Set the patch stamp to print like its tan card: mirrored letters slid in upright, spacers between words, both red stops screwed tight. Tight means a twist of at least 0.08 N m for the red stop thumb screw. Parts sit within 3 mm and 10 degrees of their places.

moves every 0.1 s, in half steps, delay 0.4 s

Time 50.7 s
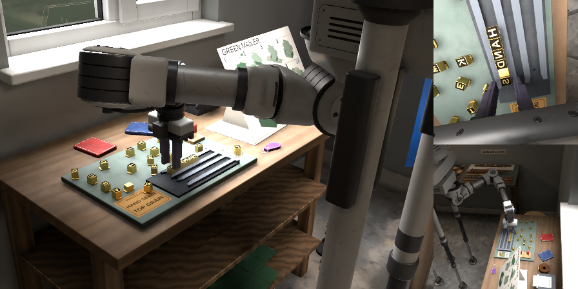C526 R475641511499600501575501434028e461558425

R459500546500550500500
R480500523500526500500
R494500508
hold
hold
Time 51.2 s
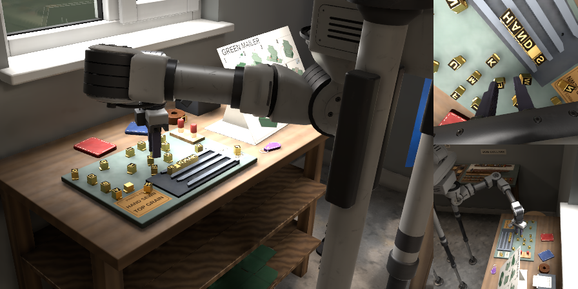C526 R463641525500600500532500405028e460560436

R500518500
R500534500501502502500
R500532500
R500518500500500500500
R500508500
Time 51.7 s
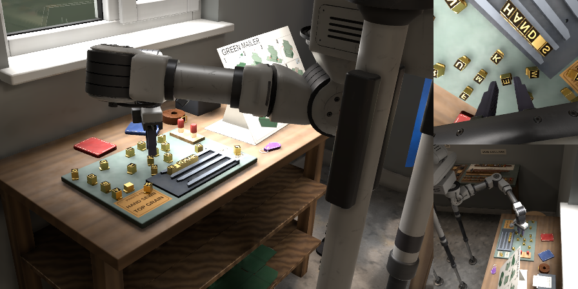C526 R462641527500600500525500403028e460561439

hold
hold
hold
R500500500500500500472
hold
